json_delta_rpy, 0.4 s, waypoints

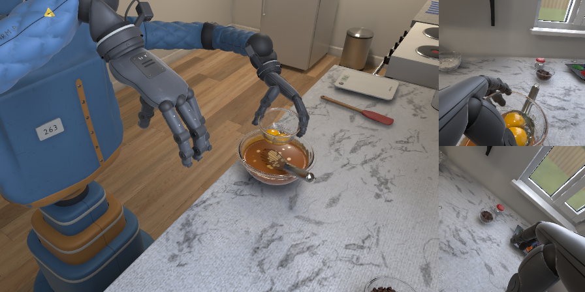R 593 -72 345, 0 0 -100, 100 0 0, 96, tips 17 -13 122, 29 106 124, 6 107 125, -18 107 121. L 615 283 171, 12 -63 -77, -98 -20 1, 96, tips 17 8 123, 30 -112 119, 6 -104 126, -18 -105 121. Camera 903 -383 659, -45 65 -62, 82 57 0

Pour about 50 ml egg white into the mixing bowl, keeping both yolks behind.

{"right": {"position": {"x": -0.1, "y": 0.3, "z": 0.5}, "rotation": {"roll": 0.1, "pitch": -0.1, "yaw": 0.0}}, "left": {"position": {"x": 6.2, "y": -96.6, "z": -0.1}, "rotation": {"roll": -4.5, "pitch": -0.7, "yaw": 1.8}, "grip": 0.88, "thumb": {"thumb_x": 0.0, "thumb_y": -15.3, "thumb_z": 3.0}, "index": {"index_x": 3.0, "index_y": 9.0, "index_z": 3.0}, "middle": {"middle_x": -3.0, "middle_y": 12.0, "middle_z": 0.8}, "ring": {"ring_x": 0.2, "ring_y": 0.0, "ring_z": 0.0}}}
